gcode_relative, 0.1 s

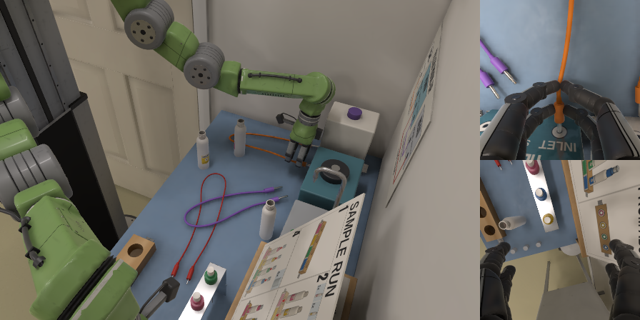R 537 -417 277, 5 3 -100, 97 -22 4, 126, tips 18 -74 147, 18 74 147, -18 74 147, -18 -74 147. L 556 305 54, -6 -11 -99, 3 99 -11, 0, tips 19 7 148, 18 -7 147, -18 -12 146, -18 11 146. Base. Camera 710 -512 867, -27 65 -71, 91 42 3

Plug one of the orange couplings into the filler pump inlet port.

T2 G91 G1 X-1.8 Y0.0 Z0.8 A-0.1 B0.6 C-0.1 S0.0
